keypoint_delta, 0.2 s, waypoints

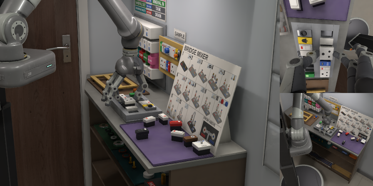R -48 557 1710, -4 100 -2, -94 -5 -34, 39, tips 0 -32 175, 30 95 177, 0 30 178, -30 94 176. Base. Camera 633, 0 30 95, 100 0 0

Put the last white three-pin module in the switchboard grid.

R498517500488500495518502506t500514496i500500500m500479493r500500500 B500500500
